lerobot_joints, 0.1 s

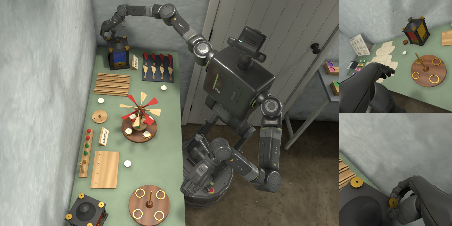R joints 72 104 -102 45 144 -43 -48, 167 -857 177, 0 0 -100, 86 -52 0, 19, tips 15 29 124, 24 65 126, 6 63 125, -10 40 66, -22 39 59. L joints 55 39 -37 116 43 -103 45, 483 202 287, 0 0 -100, -100 0 0, 96, tips 15 12 123, 21 -106 124, 4 -106 125, -13 -107 122, -28 -104 102. Torso joints 362. Base. Camera 995 431 1521, -45 -37 -81, -74 67 10
{"right_j1.pos": 71.7, "right_j2.pos": 103.6, "right_j3.pos": -102.4, "right_j4.pos": 44.9, "right_j5.pos": 143.6, "right_j6.pos": -43.2, "right_j7.pos": -47.6, "right_grip.pos": 20, "right_thumb_x.pos": 15.1, "right_thumb_y.pos": 29.5, "right_thumb_z.pos": 124.5, "right_index_x.pos": 24.0, "right_index_y.pos": 64.7, "right_index_z.pos": 125.6, "right_middle_x.pos": 6.0, "right_middle_y.pos": 62.5, "right_middle_z.pos": 125.2, "right_ring_x.pos": -9.6, "right_ring_y.pos": 39.9, "right_ring_z.pos": 65.7, "right_little_x.pos": -21.7, "right_little_y.pos": 39.4, "right_little_z.pos": 59.5, "left_j1.pos": 55.5, "left_j2.pos": 39.4, "left_j3.pos": -36.6, "left_j4.pos": 115.6, "left_j5.pos": 43.4, "left_j6.pos": -102.6, "left_j7.pos": 45.1, "left_grip.pos": 100, "left_thumb_x.pos": 15.1, "left_thumb_y.pos": 12.0, "left_thumb_z.pos": 123.1, "left_index_x.pos": 21.1, "left_index_y.pos": -105.7, "left_index_z.pos": 124.2, "left_middle_x.pos": 4.0, "left_middle_y.pos": -106.2, "left_middle_z.pos": 125.3, "left_ring_x.pos": -12.5, "left_ring_y.pos": -106.9, "left_ring_z.pos": 121.5, "left_little_x.pos": -28.1, "left_little_y.pos": -104.4, "left_little_z.pos": 102.2, "t1.pos": 361.9, "forward.pos": 0.0, "left.pos": 0.0, "turn_left.pos": 0.0}

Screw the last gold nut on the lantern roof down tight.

{"right_j1.pos": 71.6, "right_j2.pos": 103.6, "right_j3.pos": -102.2, "right_j4.pos": 45.0, "right_j5.pos": 143.5, "right_j6.pos": -43.3, "right_j7.pos": -47.7, "right_grip.pos": 2, "right_thumb_x.pos": 17.0, "right_thumb_y.pos": 49.5, "right_thumb_z.pos": 116.9, "right_index_x.pos": 22.4, "right_index_y.pos": 55.1, "right_index_z.pos": 122.1, "right_middle_x.pos": 6.0, "right_middle_y.pos": 55.1, "right_middle_z.pos": 121.1, "right_ring_x.pos": -9.7, "right_ring_y.pos": 39.9, "right_ring_z.pos": 63.2, "right_little_x.pos": -20.7, "right_little_y.pos": 39.4, "right_little_z.pos": 57.4, "left_j1.pos": 55.4, "left_j2.pos": 39.4, "left_j3.pos": -36.6, "left_j4.pos": 115.6, "left_j5.pos": 43.4, "left_j6.pos": -102.6, "left_j7.pos": 45.1, "left_grip.pos": 100, "left_thumb_x.pos": 15.1, "left_thumb_y.pos": 12.0, "left_thumb_z.pos": 123.1, "left_index_x.pos": 21.1, "left_index_y.pos": -105.7, "left_index_z.pos": 124.2, "left_middle_x.pos": 4.0, "left_middle_y.pos": -106.2, "left_middle_z.pos": 125.3, "left_ring_x.pos": -12.5, "left_ring_y.pos": -106.9, "left_ring_z.pos": 121.5, "left_little_x.pos": -28.1, "left_little_y.pos": -104.4, "left_little_z.pos": 102.2, "t1.pos": 362.0, "forward.pos": 0.2, "left.pos": 0.0, "turn_left.pos": 0.0}
